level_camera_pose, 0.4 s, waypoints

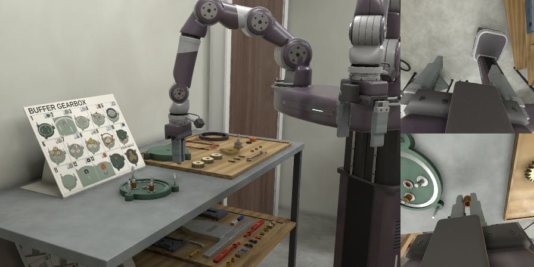R -67 403 1534, 1 100 0, 46 -1 89, 14. L 350 209 1009, 0 100 0, -41 0 91, 94. Base. Camera 483, 0 20 98, 100 -1 0
R483601634501600500546499589014 L588552502500600500459500591094 B500500500

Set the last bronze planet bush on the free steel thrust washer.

R462599615500600500543500590001
